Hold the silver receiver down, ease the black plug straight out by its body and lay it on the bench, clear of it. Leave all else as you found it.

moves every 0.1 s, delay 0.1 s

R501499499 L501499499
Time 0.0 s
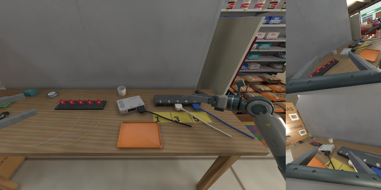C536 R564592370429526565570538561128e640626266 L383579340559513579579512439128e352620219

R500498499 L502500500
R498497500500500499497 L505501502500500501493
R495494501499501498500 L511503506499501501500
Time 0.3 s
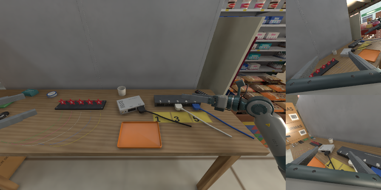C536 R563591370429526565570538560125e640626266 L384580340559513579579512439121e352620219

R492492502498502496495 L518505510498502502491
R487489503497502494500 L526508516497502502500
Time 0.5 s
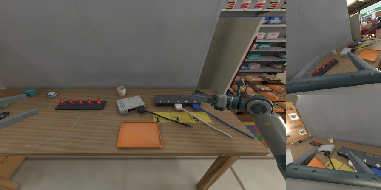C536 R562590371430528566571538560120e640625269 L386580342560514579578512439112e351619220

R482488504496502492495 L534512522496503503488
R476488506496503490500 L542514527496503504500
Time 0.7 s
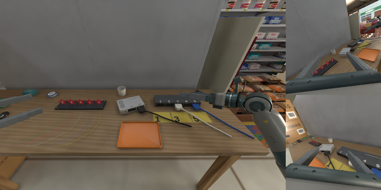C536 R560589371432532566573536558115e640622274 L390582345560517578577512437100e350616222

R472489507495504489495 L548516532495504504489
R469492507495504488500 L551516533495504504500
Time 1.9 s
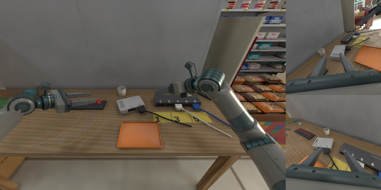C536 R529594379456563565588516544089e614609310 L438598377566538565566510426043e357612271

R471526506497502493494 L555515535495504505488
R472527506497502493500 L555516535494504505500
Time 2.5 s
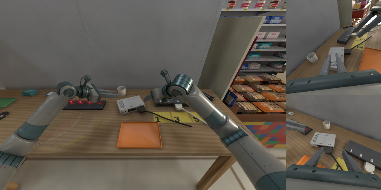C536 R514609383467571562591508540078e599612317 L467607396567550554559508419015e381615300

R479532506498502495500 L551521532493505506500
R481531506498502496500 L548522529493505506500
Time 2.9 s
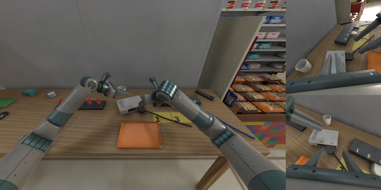C536 R507619386472574561593504538078e592614318 L482614405567558546553505416015e394612311

R491521505499501497500 L528522516494504506500
R494518504 L521520512495504505500
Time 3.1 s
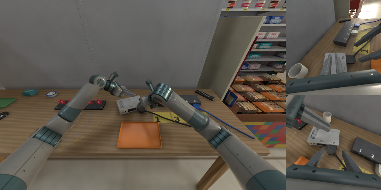C536 R504625387475576560593502537075e589616318 L490619410566564540550503414015e405609318

R496513503499500498500 L515517507495504504500
R498510501 L509512504496503503500
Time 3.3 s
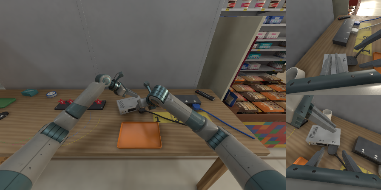C536 R503627388476576560593501537075e588616318 L493622412565566537548502412015e407609320

R499505500 L505508501
hold
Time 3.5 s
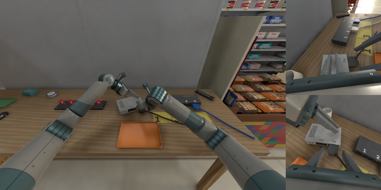C536 R503630388477577559593500537075e587617318 L495625413565568534546500411015e410607321

L501500499500500501500
hold
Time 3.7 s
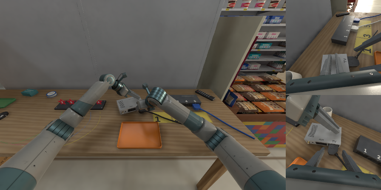C536 R503630388477577559593500537075e587617317 L496626413564569533546500411015e411607322

hold
hold
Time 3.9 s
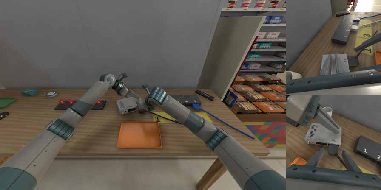C536 R503630388477577559593500537075e587617317 L496626413564569533546500411015e411607322

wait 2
R500498499 L500497498
hold
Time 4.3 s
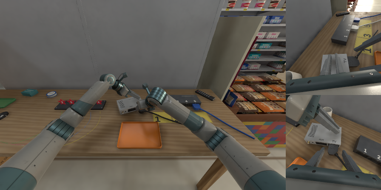C536 R503630388477577559593500537075e587617317 L496626413564570533546500411015e411607322

R500498498
hold
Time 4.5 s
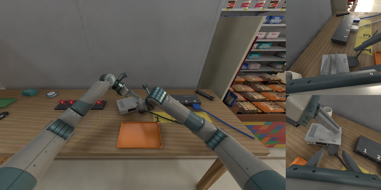C536 R503630388477577559593500537075e587617317 L496626413564570533546500411015e411607322

hold
hold
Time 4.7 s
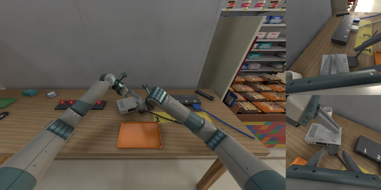C536 R503630388476577559593500537075e587617317 L496626413564570533546500411015e411607322

R500502502 L500504498
R498506505 L500510498
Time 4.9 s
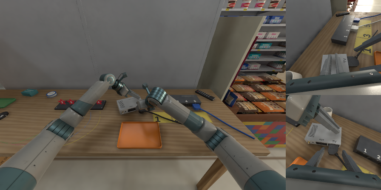C536 R503630388476577559593500537075e587617317 L496626413564569533546500411015e411607322

R496511509 L500515498e500505497
R495514511 L500517498
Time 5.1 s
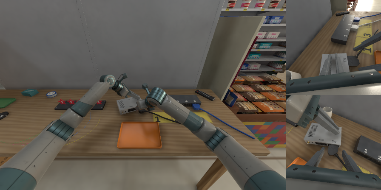C536 R502632390476577559593500537075e587618317 L496628413564569533546500411015e411608321

R495514512 L500518498
R496512511 L500519498
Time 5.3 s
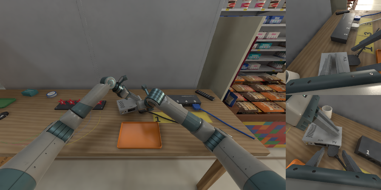C536 R501635392477577559593500537075e586618317 L496630413564569533546500411015e411609321

R497509508 L500521498
R498507506 L500524499
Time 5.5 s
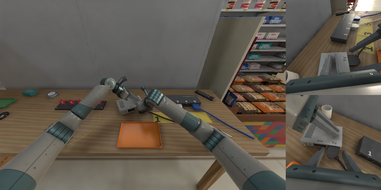C536 R501636394477577559593500537075e585619318 L496631414565568534546501411015e410610321

hold
L499525499
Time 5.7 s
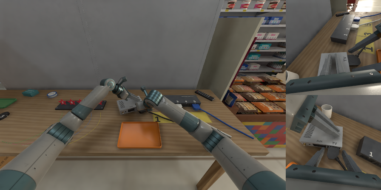C535 R500638396477577559593500537075e585619318 L496631414566567535546501411015e410611321

hold
R501500501500501500460
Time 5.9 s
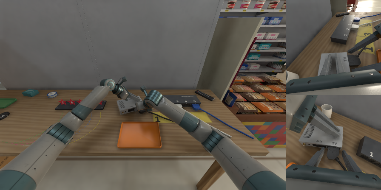C535 R500638396477577559593500537075e584619319 L496631415566566535546501411015e410611321

R501500501500501500460
R500500501500500500460
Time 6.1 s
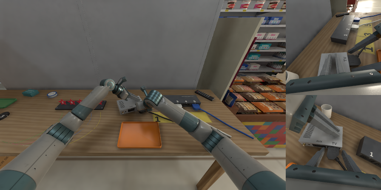C535 R500638396477577560593500536058e584619319 L496631415566566535546501411015e410611321

R501500501500500500460
R501500501500500500490
R501500501500500500490
R501500501500500500490
hold
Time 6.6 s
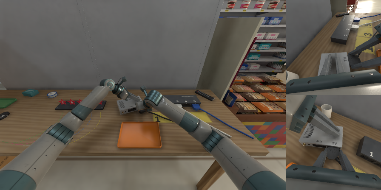C535 R500638396477577560593500536047e584619319 L496631415567566535546501411015e411611321

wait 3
R501500499
R502499497
R502499494
R503499492
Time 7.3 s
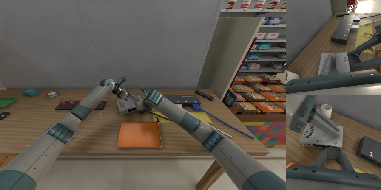C535 R500638395477577560593500536047e585620318 L496631414567566535546501411015e411611321

R504499490
R504499489
